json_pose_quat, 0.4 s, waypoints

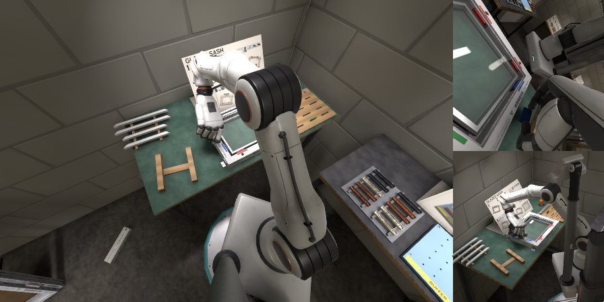R 375 400 64, -29 26 -92, -67 -75 0, 19, tips 24 38 155, 24 92 157, 9 64 89, -14 61 79, -31 60 72. Base. Camera 3 179 698, 46 15 -87, 32 -95 0
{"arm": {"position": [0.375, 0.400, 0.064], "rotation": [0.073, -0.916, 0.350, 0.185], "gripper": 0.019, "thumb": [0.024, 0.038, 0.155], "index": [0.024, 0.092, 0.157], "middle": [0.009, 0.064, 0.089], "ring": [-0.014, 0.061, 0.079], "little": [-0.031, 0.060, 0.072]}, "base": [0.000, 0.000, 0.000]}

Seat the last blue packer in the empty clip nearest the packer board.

{"arm": {"position": [0.377, 0.399, 0.057], "rotation": [0.129, -0.873, 0.333, 0.333], "gripper": 0.004, "thumb": [0.023, 0.043, 0.153], "index": [0.025, 0.087, 0.155], "middle": [0.009, 0.063, 0.089], "ring": [-0.015, 0.062, 0.079], "little": [-0.031, 0.059, 0.072]}}
